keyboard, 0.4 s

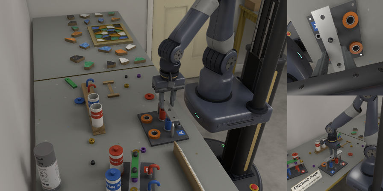R 102 692 938, 0 100 0, -96 0 -29, 32. Base. Camera 808, 1 57 82, 100 -2 0

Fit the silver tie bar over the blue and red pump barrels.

> f10 s1 x8
